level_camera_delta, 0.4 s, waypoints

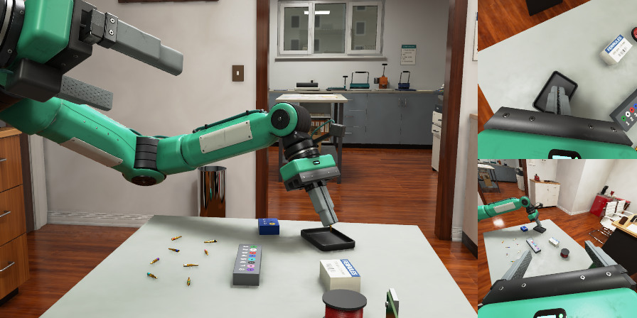R -105 8 510, 71 33 62, 71 -32 -63, 110. L 170 272 934, 33 85 -40, -76 0 -65, 3. Camera 320, 0 17 99, 100 0 0

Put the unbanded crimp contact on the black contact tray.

R500500500500500500500 L500515500501499499497
